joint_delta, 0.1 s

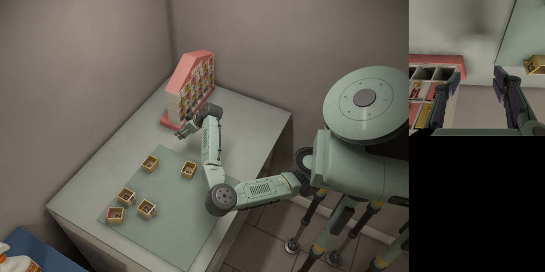R joints -42 99 75 116 -73 -79 -63, 773 -168 113, 58 -19 -79, 25 97 -4, 64. Torso joints 556. Base. Camera 406 774 1255, 18 -62 -76, -97 -26 -1

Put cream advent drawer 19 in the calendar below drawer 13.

R436477490498492514572501 B500500500
